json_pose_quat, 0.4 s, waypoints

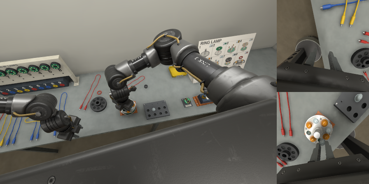R 391 -5 887, -1 0 -100, -71 -70 1, 16. L 329 270 872, 0 0 -100, 89 -45 0, 38. Base. Head -15 60. Camera 115 -16 1544, 48 -13 -87, -26 -97 0
{"right": {"position": [0.391, -0.005, 0.887], "rotation": [0.002, 0.923, -0.384, -0.003], "gripper": 0.016}, "left": {"position": [0.329, 0.270, 0.872], "rotation": [0.000, -0.851, -0.525, 0.001], "gripper": 0.038}, "base": [0.000, 0.000, 0.000], "head": [-0.263, 1.046]}

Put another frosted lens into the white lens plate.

{"right": {"position": [0.395, 0.006, 0.883], "rotation": [0.001, 0.909, -0.416, -0.002], "gripper": 0.012}, "left": {"position": [0.328, 0.270, 0.872]}}
